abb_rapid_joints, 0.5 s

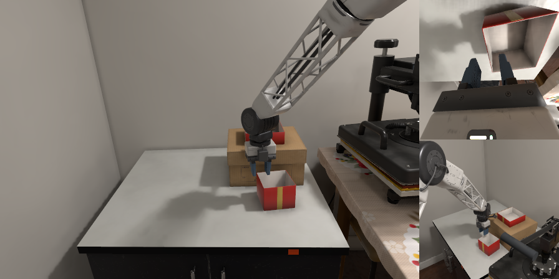R joints 8 22 23 92 0 43 28, 870 -119 131, 0 0 -100, -59 -81 0, 38. Camera 296 551 611, 73 -58 -37, -64 -76 -7
MoveAbsJ [8.0,21.8,22.9,92.4,0.0,43.1,28.4], vmax, fine, tool0;
g_MoveTo 37.8;

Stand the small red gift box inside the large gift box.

MoveAbsJ [8.0,23.8,24.2,91.9,0.0,40.1,28.4], vmax, fine, tool0;
